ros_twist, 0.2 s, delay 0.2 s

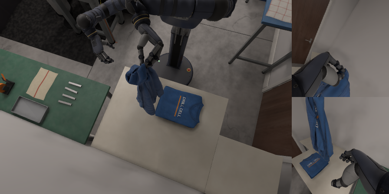R 482 -296 1330, -14 54 -83, 94 33 5, 75, tips 15 1 125, 21 92 126, 4 92 125, -12 93 122, -27 94 107. L 625 -1 1662, 94 1 -34, 1 -100 0, 0, tips 13 -34 122, 22 -47 124, 9 -50 127, -13 -48 122, -27 -49 109. Base. Camera 862 130 2196, -22 -16 -96, -35 93 -8

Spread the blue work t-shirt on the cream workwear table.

right_twist: {linear: {x: -0.023, y: 0.088, z: -0.023}, angular: {x: -0.09, y: -0.43, z: 0.45}}
right_gripper: {position: 0.076}
right_thumb: {thumb_x: 0.000, thumb_y: 0.000, thumb_z: 0.000}
right_index: {index_x: 0.000, index_y: 0.000, index_z: 0.000}
right_middle: {middle_x: 0.000, middle_y: 0.000, middle_z: 0.000}
right_ring: {ring_x: 0.000, ring_y: 0.000, ring_z: 0.000}
right_little: {little_x: 0.000, little_y: 0.000, little_z: 0.000}
left_twist: {linear: {x: 0.034, y: 0.018, z: 0.002}, angular: {x: -0.01, y: -0.04, z: 0.04}}
left_gripper: {position: 0.000}
left_thumb: {thumb_x: 0.000, thumb_y: 0.000, thumb_z: 0.000}
left_index: {index_x: 0.000, index_y: 0.000, index_z: 0.000}
left_middle: {middle_x: 0.000, middle_y: 0.000, middle_z: 0.000}
left_ring: {ring_x: 0.000, ring_y: 0.000, ring_z: 0.000}
left_little: {little_x: 0.000, little_y: 0.000, little_z: 0.000}
cmd_vel: {linear: {x: 0.000, y: 0.000}, angular: {z: 0.00}}
